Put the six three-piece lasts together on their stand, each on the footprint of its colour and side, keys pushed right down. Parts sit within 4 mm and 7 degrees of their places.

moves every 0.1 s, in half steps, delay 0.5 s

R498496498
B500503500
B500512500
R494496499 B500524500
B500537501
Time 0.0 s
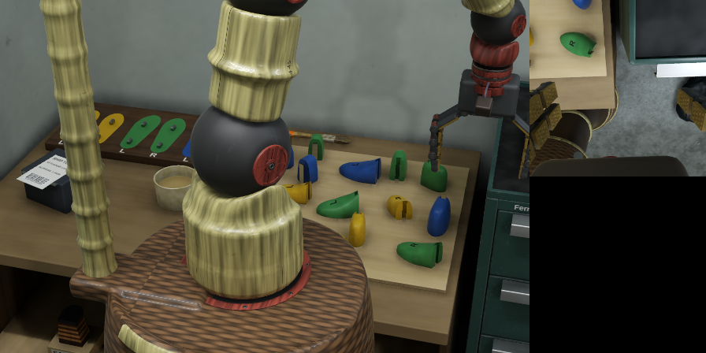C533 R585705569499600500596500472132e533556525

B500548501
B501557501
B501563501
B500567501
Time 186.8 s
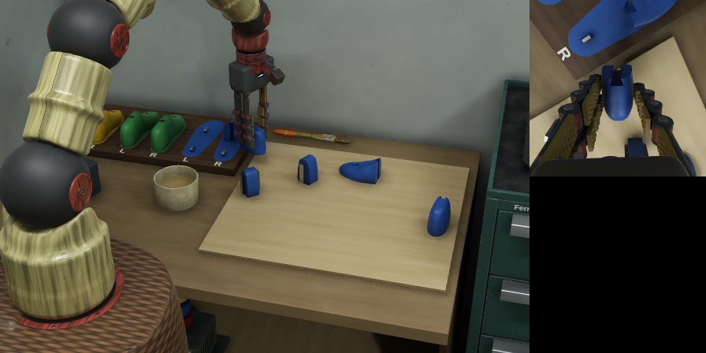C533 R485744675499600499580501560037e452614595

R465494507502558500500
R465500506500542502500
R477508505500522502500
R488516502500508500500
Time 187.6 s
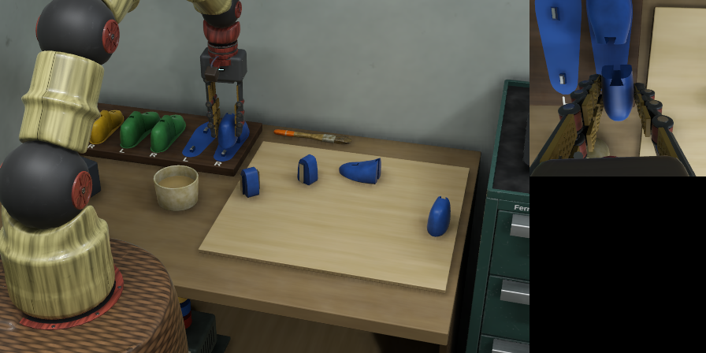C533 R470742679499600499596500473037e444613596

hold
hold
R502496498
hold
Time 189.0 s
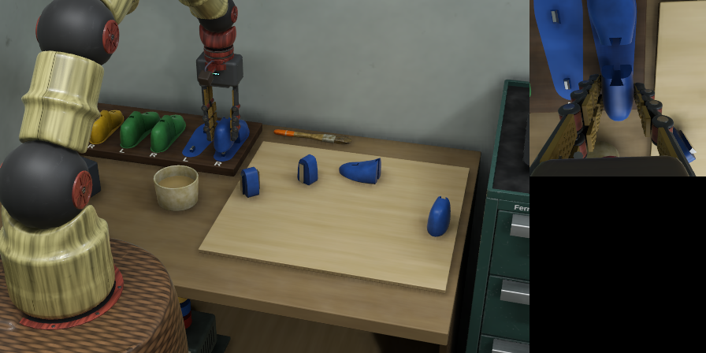C533 R470744679500600500596500472037e444613597

R500508498
hold
hold
R501498496500500500511
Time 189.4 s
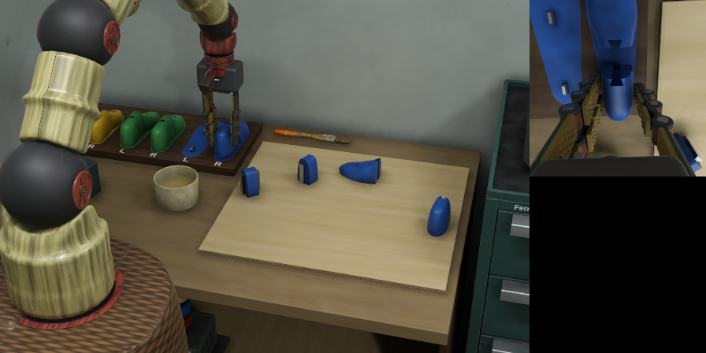C533 R470748679500600501596501471037e445615598

Re504508515
hold
hold
hold
hold
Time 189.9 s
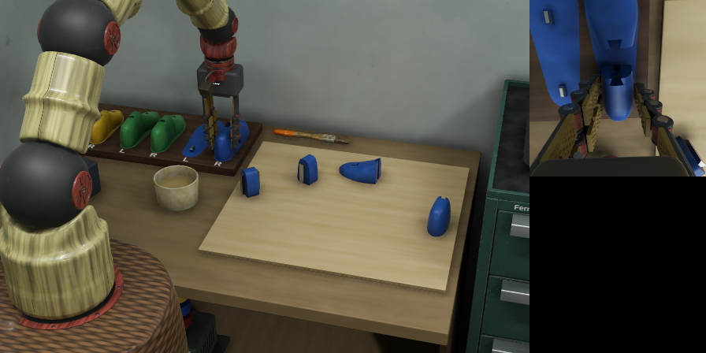C533 R470750679500600501596501471037e445616598

R500486498
R500470498
R503450496
R506438489
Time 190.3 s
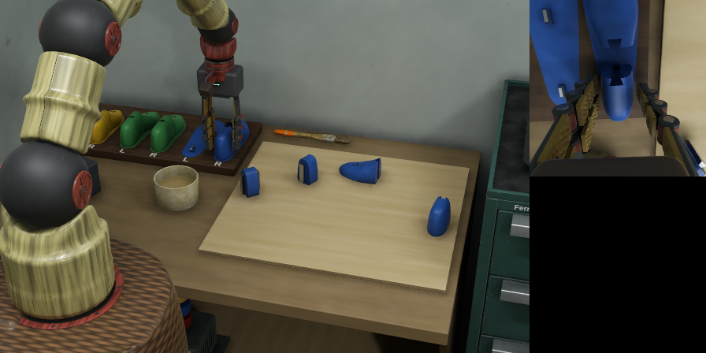C533 R470750679500600501596501471048e445616598

R512440471500512500500
R521452448500530500500
R530470427498550502500
R537482416498562502500
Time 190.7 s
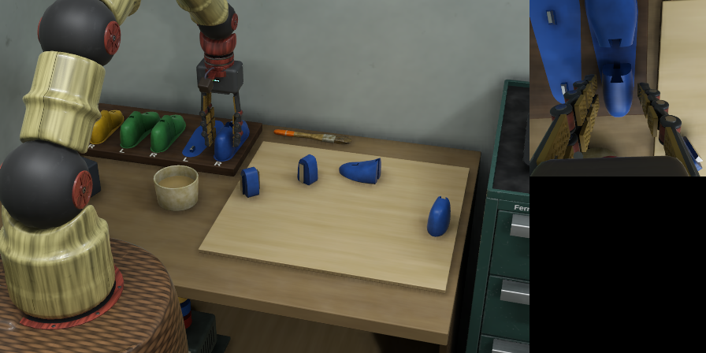C533 R470745679500600501596501471049e444613597

R540494408498568502500
R540502406498570500500
R537506414498566500500
R532512424498554500500
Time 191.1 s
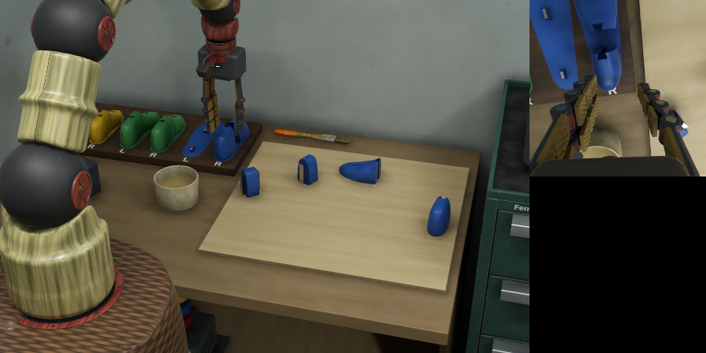C533 R473736670500600501588501453049e445603589

R524518443498536500500
R515520464498518500500
R506514483
R501506492
